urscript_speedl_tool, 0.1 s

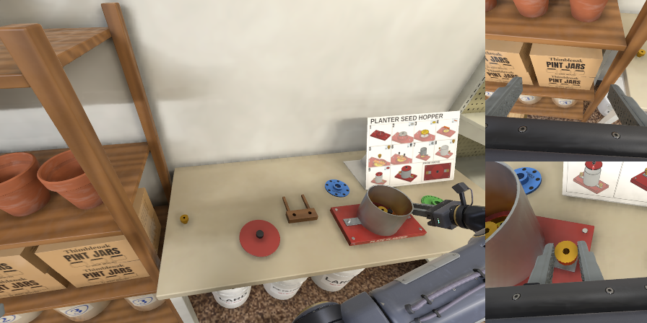R 597 619 486, -34 63 70, 90 0 44, 28. L -459 411 102, -17 57 80, 98 4 18, 110. Base. Camera 1548, 0 64 77, 100 0 0

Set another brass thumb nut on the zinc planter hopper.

speedl(in_tool([-0.030, 0.002, 0.019, 0.00, 0.00, 0.00]), a=5) # right
rq_move(255) # right
speedl(in_tool([0.000, 0.000, 0.000, 0.00, 0.00, 0.00]), a=5) # left
rq_move(0) # left
set_base([0.000, 0.000, 0.00])
